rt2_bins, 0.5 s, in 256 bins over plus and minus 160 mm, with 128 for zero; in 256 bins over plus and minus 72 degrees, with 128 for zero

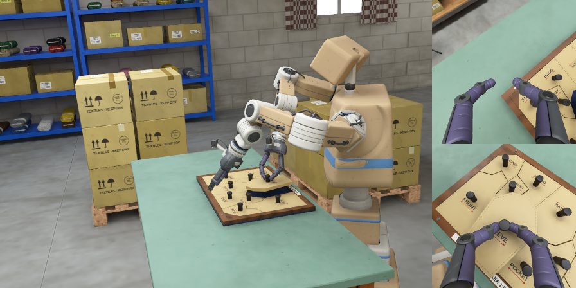R 326 129 898, 19 53 -83, 94 -34 -1, 12, tips 0 -14 145, 0 14 146. L 456 401 965, 57 -7 -82, -12 -99 0, 31, tips 0 24 146, 0 -23 147. Base. Camera 9 1717 1508, 30 -91 -28, -95 -29 -7

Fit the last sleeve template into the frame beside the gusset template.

0 128 128 114 128 128 128 255 128 128 128 128 128 128 128 128 128 128 128 128 192 128 128 128 128 128 128 128 128 128
